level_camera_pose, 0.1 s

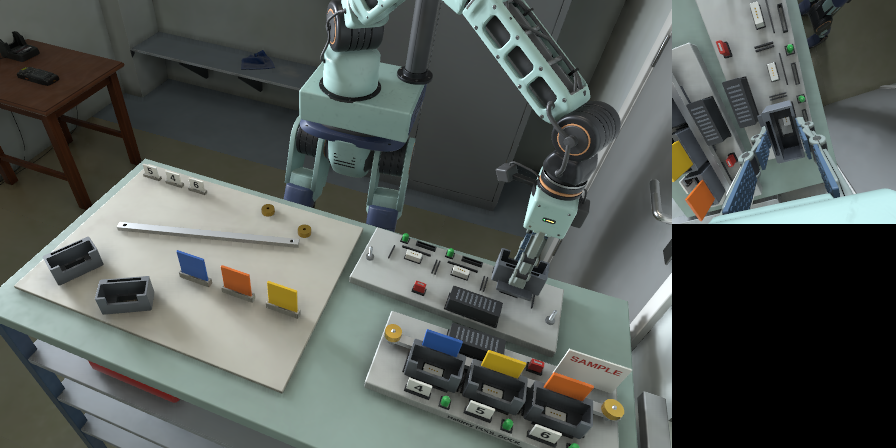R 356 637 564, 0 100 0, 40 0 91, 43. Base. Camera 1616, 3 70 72, 100 -5 0
R589659391500600500540500591043 B500500500

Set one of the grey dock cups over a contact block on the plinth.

R589663391501600500540500592033
